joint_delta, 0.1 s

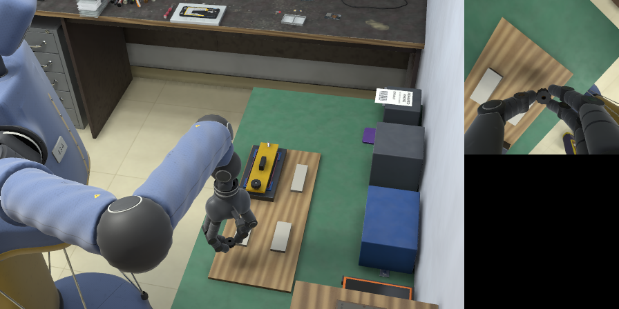R joints 125 46 -123 132 -70 13 -24, 573 -239 900, 0 0 -100, -96 -27 0, 18, tips 0 -20 176, 15 21 178, -15 20 178. Torso joints 566. Camera 577 -1273 2140, 1 74 -68, 100 -6 -5

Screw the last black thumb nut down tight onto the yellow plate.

R498465512486512512395485t500508498i500493498m500494498
